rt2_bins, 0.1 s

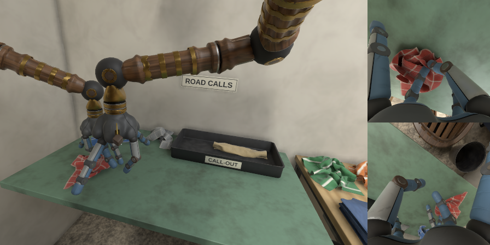R 383 107 137, 0 0 -100, 17 99 0, 30, tips 0 -24 179, 146 0 157, 0 25 179, -145 0 159. L 553 325 37, 0 0 -100, 98 -19 0, 0, tips 0 9 181, 127 0 173, 0 -11 179, -119 0 176. Base. Camera -42 -196 485, 90 22 -36, 26 -96 6

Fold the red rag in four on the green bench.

0 128 128 128 128 128 128 216 128 128 128 128 128 128 128 128 128 128 128 128 128 129 135 128 128 131 255 128 128 128 128 128 128 128 128 128 128 128 128 128 128 128
